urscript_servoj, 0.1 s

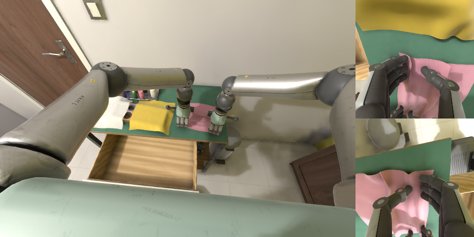R joints 89 27 -120 89 -60 0 -21, 535 -169 817, -1 0 -100, -99 11 1, 15, tips 0 -14 141, 23 18 145, 0 19 145, -23 19 145. L joints 81 5 -108 66 -69 0 -31, 562 12 818, -1 -1 -100, 100 -7 -1, 27, tips 0 22 144, 23 -22 146, 0 -22 146, -23 -23 146. Torso joints 775. Base. Head 5 56. Camera 126 5 1490, 55 5 -83, 9 -100 0
servoj([1.5574, 0.4678, -2.0902, 1.5472, -1.0464, 0.0059, -0.3739]) # right
rq_move(225) # right
set_thumb([0.000, -0.014, 0.141]) # right
set_index([0.023, 0.018, 0.145]) # right
set_middle([0.000, 0.019, 0.145]) # right
set_ring([-0.023, 0.019, 0.145]) # right
servoj([1.4205, 0.0811, -1.8821, 1.1530, -1.2106, -0.0004, -0.5484]) # left
rq_move(201) # left
set_thumb([0.000, 0.022, 0.144]) # left
set_index([0.023, -0.022, 0.146]) # left
set_middle([0.000, -0.022, 0.146]) # left
set_ring([-0.023, -0.023, 0.146]) # left
set_torso([0.775])
set_base([0.000, 0.000, 0.0000])
set_head([0.0884, 0.9768])

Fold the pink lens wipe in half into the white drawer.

servoj([1.5560, 0.4631, -2.0908, 1.5353, -1.0452, 0.0080, -0.3795]) # right
rq_move(197) # right
set_thumb([0.000, -0.024, 0.145]) # right
set_index([0.023, 0.022, 0.146]) # right
set_middle([0.000, 0.022, 0.147]) # right
set_ring([-0.023, 0.022, 0.147]) # right
servoj([1.4192, 0.0775, -1.8848, 1.1418, -1.2091, 0.0037, -0.5552]) # left
rq_move(192) # left
set_thumb([0.000, 0.024, 0.145]) # left
set_index([0.023, -0.025, 0.148]) # left
set_middle([0.000, -0.024, 0.147]) # left
set_ring([-0.023, -0.025, 0.147]) # left
set_base([0.000, 0.000, -0.0002])
